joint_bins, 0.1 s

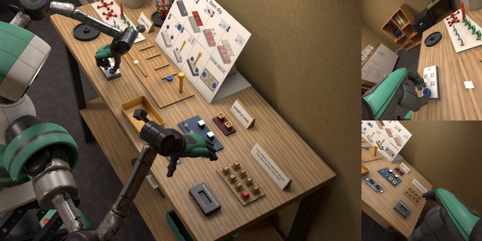R joints -50 77 109 112 96 -99 10, 365 -472 262, 0 0 -100, 100 0 0, 96, tips 15 -12 123, 21 106 124, 4 106 125, -13 107 122, -28 104 102. L joints 129 23 -123 89 106 -107 163, 509 178 50, -1 1 -100, 32 -95 -1, 18, tips 16 -32 124, 23 -65 125, 6 -65 125, -10 -40 65, -21 -40 59. Torso joints 178. Base. Camera -129 -1064 1292, 41 52 -75, 79 -61 1

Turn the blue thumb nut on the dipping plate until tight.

128 128 128 128 128 128 128 255 128 128 128 128 128 128 128 128 128 128 128 128 128 128 128 127 128 128 128 128 129 128 37 128 127 128 128 129 129 128 128 128 128 128 128 128 128 128 128 128 128 128
